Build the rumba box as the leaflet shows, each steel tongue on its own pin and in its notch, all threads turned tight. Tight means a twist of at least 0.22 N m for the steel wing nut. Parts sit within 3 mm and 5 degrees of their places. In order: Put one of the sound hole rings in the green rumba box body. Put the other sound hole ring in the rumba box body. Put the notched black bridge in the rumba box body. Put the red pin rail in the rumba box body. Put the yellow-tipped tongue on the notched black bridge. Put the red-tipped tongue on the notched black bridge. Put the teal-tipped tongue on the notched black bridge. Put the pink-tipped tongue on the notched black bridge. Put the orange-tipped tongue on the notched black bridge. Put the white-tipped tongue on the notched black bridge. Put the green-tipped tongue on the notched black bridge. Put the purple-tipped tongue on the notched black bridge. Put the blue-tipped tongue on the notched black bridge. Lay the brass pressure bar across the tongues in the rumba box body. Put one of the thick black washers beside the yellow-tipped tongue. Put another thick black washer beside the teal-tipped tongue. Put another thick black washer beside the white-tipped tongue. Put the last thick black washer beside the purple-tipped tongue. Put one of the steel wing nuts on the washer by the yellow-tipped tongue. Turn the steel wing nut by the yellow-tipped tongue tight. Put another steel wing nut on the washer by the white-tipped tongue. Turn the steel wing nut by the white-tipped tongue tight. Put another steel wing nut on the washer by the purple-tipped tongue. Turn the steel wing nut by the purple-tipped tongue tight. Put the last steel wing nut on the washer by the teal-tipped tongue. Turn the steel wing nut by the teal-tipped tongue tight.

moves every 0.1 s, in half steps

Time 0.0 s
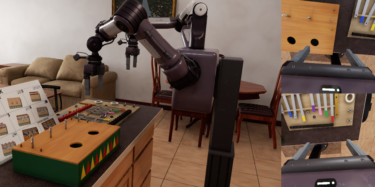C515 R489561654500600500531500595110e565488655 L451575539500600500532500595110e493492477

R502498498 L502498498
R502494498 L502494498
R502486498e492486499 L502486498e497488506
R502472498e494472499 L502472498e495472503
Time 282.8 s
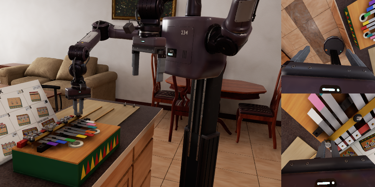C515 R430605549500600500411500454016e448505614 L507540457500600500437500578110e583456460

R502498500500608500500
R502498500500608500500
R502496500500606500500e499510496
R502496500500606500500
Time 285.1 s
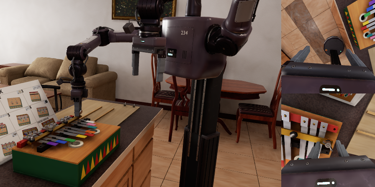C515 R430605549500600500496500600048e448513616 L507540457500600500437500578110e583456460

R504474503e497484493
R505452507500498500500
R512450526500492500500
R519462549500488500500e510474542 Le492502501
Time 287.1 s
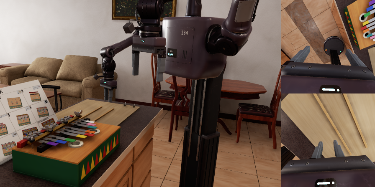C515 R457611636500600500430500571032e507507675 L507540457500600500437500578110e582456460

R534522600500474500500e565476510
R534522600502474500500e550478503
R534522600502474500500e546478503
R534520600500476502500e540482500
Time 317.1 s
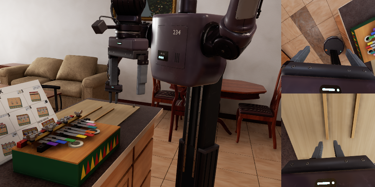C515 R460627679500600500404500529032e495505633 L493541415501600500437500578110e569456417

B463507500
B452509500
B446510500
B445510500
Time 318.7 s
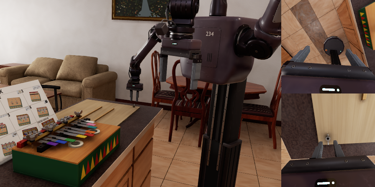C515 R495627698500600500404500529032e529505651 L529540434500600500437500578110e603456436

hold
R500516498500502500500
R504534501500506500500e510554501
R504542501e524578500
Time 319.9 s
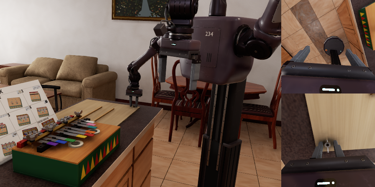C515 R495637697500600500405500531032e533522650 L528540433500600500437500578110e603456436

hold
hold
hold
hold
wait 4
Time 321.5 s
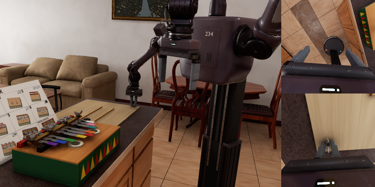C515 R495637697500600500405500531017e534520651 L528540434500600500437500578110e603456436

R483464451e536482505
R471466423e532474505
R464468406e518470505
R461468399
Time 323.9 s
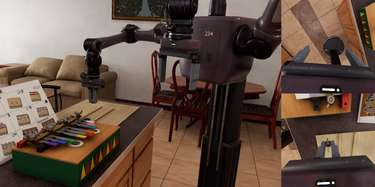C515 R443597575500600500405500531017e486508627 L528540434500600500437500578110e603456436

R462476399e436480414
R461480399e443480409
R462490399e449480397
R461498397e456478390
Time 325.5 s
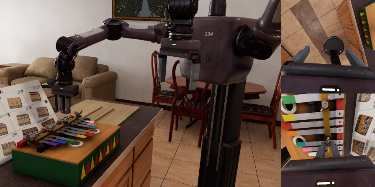C515 R422597524500600500405500531017e468503578 L528540433500600500437500578110e604456436

R502528500
R502524502
R504518503
R504512501
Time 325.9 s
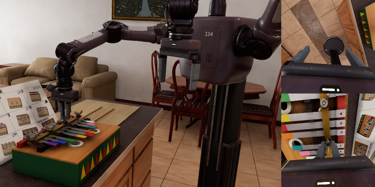C515 R422603523500600500405500531017e468506576 L528540433500600500437500578110e604456436

R504510501
R502512500
R502506498
hold
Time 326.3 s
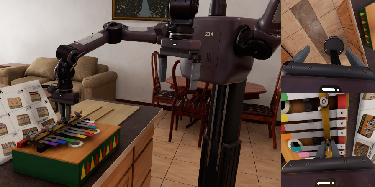C515 R422604524500600500405500531017e468507576 L528540434500600500437500578110e604456436

hold
R502504498500546500500
R502504498500590500500
R502504498500606500500e503518494
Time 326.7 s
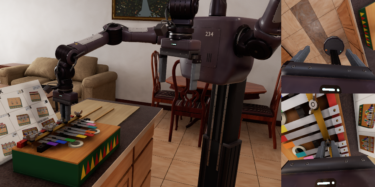C515 R422604524500600500420500561017e468509576 L528540434500600500437500578110e604456436

R502504498500608500500
R502502498500608500500
R502502498500602500525 L502498500
R502502498500564502500
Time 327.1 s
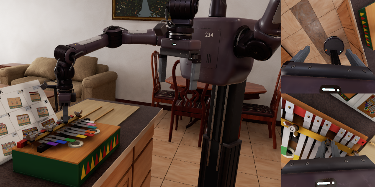C515 R422604523500600501487499599017e468512576 L528540433500600500437500578110e604456437

hold
R502502498500504500500
hold
hold
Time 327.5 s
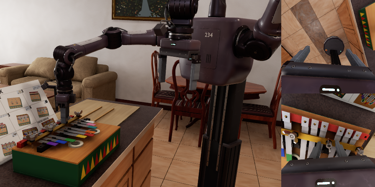C515 R422605523500600501497499600042e468513576 L528540433500600500437500578110e604456437

R508494503
R519484495
R528474486
R522478489
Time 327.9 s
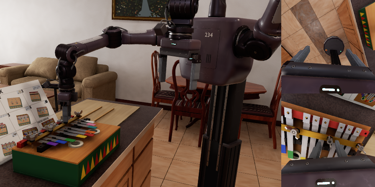C515 R425602522500600501498499600042e468512578 L528540434500600500437500578110e604456436

hold
hold
hold
hold
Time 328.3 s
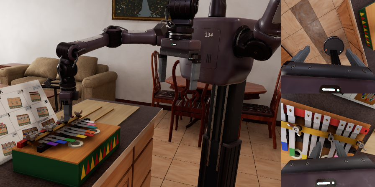C515 R425601521500600501497499600042e468512578 L528540433500600500437500578110e604456437

hold
R518498489498486500500e500488488
R530498476498472500500e501478482
R525498467500466502500
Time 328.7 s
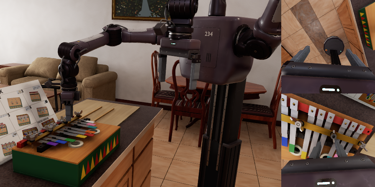C515 R428601519500600500487500599042e468509577 L528540434500600500437500578110e604456436

R508500463500466500500
R478498468500468500500
R455498479498468500500
R454498499498468500500
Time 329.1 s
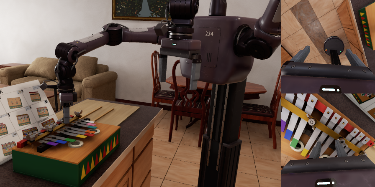C515 R424601513500600500463500593042e468509568 L529540433500600500437500578110e604456436

R467498517500468502500
R484498536500468502500
R501498549500468500500
R528498553500468500500
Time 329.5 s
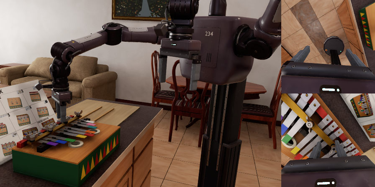C515 R419601517500600500444501583041e468508570 L528540433500600500437500578110e604456436

R553498548500468502500e498484566
R560500531500468500500 Le490504497
R553500510502468500500e501492520
R544500488502468500500
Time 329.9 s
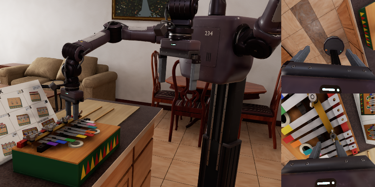C515 R430602525500600500423500564042e468505583 L528541434500600500437500578110e604456436

R529494470500468498500
R504498458500468498500
R481498453500468500500
R469498467500468500500
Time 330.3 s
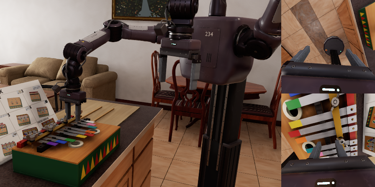C515 R431602519500600500411500546042e468504576 L528540434500600500437500578110e604456436

R466498487498468500500
R466500511498468502500
R471498532500468502500
R490498555500468502500
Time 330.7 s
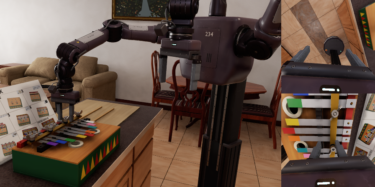C515 R423602518500600500402500520042e468504572 L528540433500600500437500578110e604456436

R512498571500470500500
R527500563500470500500
R534500544500468500500
R540498518502468500500
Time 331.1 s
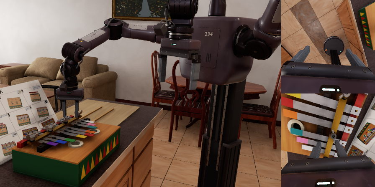C515 R426602529500600499400500499042e468502585 L528540434500600500437500578110e604456436

R543498498502468500500
R533498471500468500500
R516498448500468498500
R498498449500468498500
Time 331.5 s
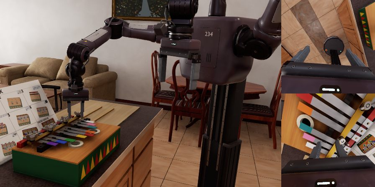C515 R433602525500600500404500471042e468501583 L528540434500600500437500578110e604456436

R483498463500468500500
R470498483500468502500
R462496498498468502500
R459498530498468500500e499510494
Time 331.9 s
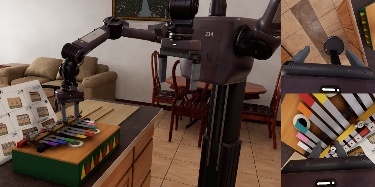C515 R427602520500600500414500449042e468501575 L528540433500600500437500578110e604456436

R463500557500468500500e497512520
R478500563500468502500
R498500554500470502500
R518500539500470500500
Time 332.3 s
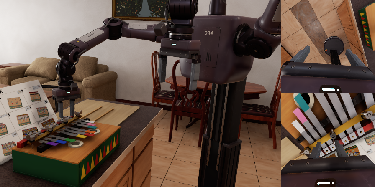C515 R421602531500600499429500429042e468501582 L528540433500600500437500578110e604456436

R532498527502468500500e503502531
R545498499502468500500e502504516
R547496471500468500500
R533496458500468500500
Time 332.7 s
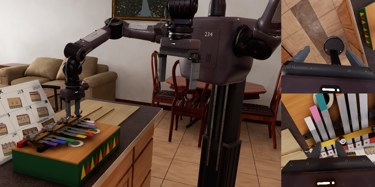C515 R428602532500600500448500414042e468501587 L528540434500600500437500578110e604456436

R514498460500468498500
R491498464500468500500
R472498470500466500500
R449498490498468500500e499512453
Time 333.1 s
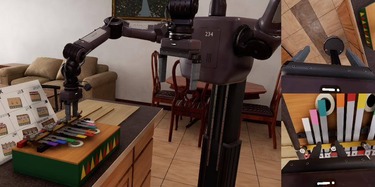C515 R428602526500600501468501405041e468501579 L528540433500600500437500578110e604456436

R440498509498470500500e497518465
R459498514500482502500
R487498508
hold
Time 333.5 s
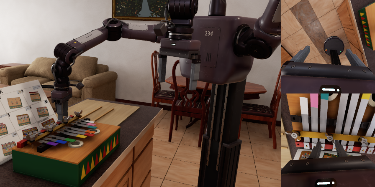C515 R418603526500600500486500401042e468503574 L528540433500600500437500578110e604456436

R503496505
R506498501
R517508492
R529518484
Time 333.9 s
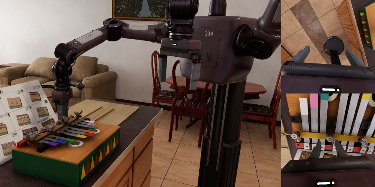C515 R419603525500600500485500401042e468503575 L528540433500600500437500578110e604456436

R522512485
R509502493
hold
R504498501500500500460
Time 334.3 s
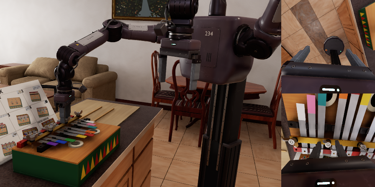C515 R422605523500600500485500401042e468504574 L528540433500600500437500578110e604456436

R504498501500500500460
R504498501500500500460
hold
R504498501500500500461
hold
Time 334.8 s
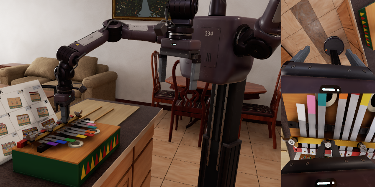C515 R422605523500600500485500401018e468504574 L528540433500600500437500578110e604456436

hold
hold
R504498501500508500500
R504498501500544500500
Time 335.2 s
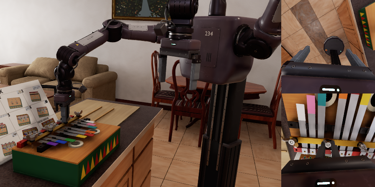C515 R422605523500600500483500401016e468504574 L528540433500600500437500578110e604456436

R504498501500584500500
R504498501500602500500
R504498501500606500500
R504498501500606500500
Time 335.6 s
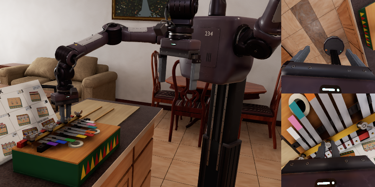C515 R422605523500600500423500436016e468508576 L528540434500600500437500578110e604456436

R504498501500606500500
R504498501500606500500e499516492
R502498500500606500500
R502498500500606500500e500504488
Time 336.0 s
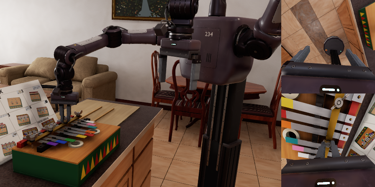C515 R422605524500600500401500511016e468512577 L528540433500600500437500578110e604456436

R502498500500606500500
R502496500500606500500e501498490
R502496500500606500500
R502496500500606500500e500502490
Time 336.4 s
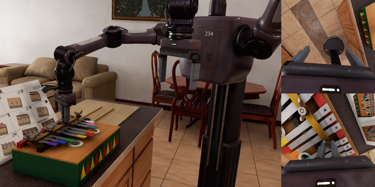C515 R422605523501600500439500580016e468512577 L528540433500600500437500578110e604456436

R502496500500606502500
R502496500500606502500
R502496500500600500500e501510490
R502496500500564500500
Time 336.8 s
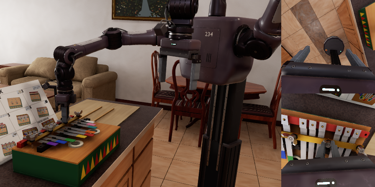C515 R422605523500600500513500599016e468514577 L528540433500600500437500578110e604456436

hold
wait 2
R502496500500504500531
hold
hold
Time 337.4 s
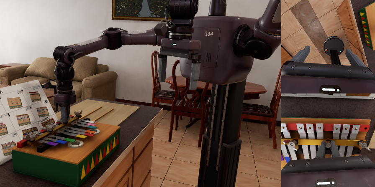C515 R422605523500600500521500598017e468514577 L528540433500600500437500578110e604456436

hold
hold
hold
hold
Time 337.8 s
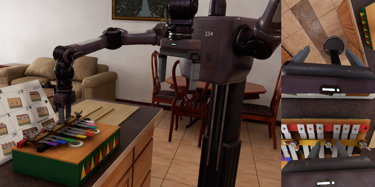C515 R421605523500600500523500597048e468514577 L528540433500600500437500578110e604456436

hold
hold
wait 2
R504478501
R504454501
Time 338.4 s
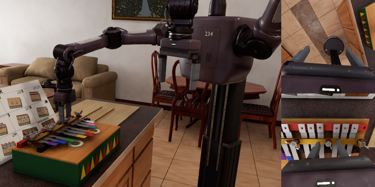C515 R422604523500600500523500597048e468513577 L528540433500600500437500578110e604456436

R504430501e498458498
R506414501500500500540e501438496
R504406501500502500540e503430494
R504410501500502500540e506432489
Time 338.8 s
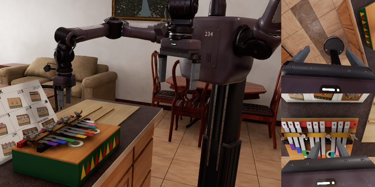C515 R422584523500600499523500597057e468501579 L528540433500600500437500578110e604456436

R504424501500500500540e508444489
R504442503500500500540e506460487
R504468503502500500531e504480486
R504490501e500496484
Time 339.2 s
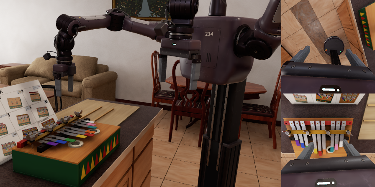C515 R422574523500600500523500597088e469491579 L528540433500600500437500578110e604456436

Re500502488
hold
hold
hold
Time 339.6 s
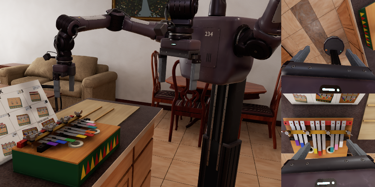C515 R422574523500600500523500597110e469491579 L528540433500600500437500578110e604456436

hold
hold
hold
hold
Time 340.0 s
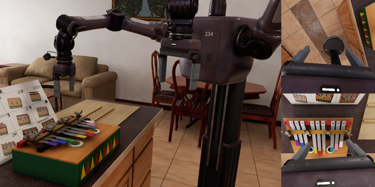C515 R422574523500600500523500597110e469491579 L528540433500600500437500578110e604456436

hold
hold
hold
hold
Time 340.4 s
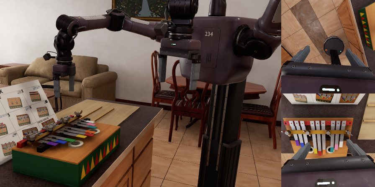C515 R422574523500600500523500597110e469491579 L528540433500600500437500578110e604456436

done
